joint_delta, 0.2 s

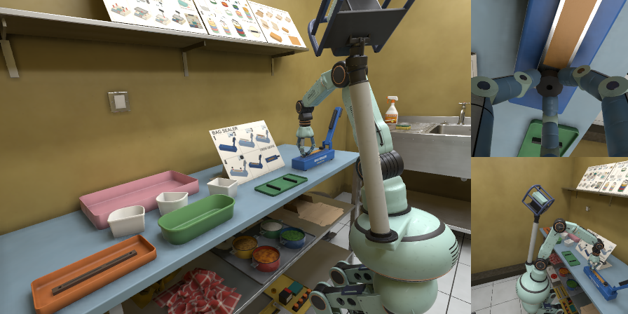R joints 26 6 104 6 60 166, 386 -181 89, 0 0 -100, -97 25 0, 21, tips 0 -19 146, 17 8 146, -16 10 146. Torso joints 146. Base. Camera -315 979 435, 71 -65 -25, -69 -73 -7

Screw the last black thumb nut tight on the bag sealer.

R500501497499502405487t500499500i501500500m499501500 B500500500
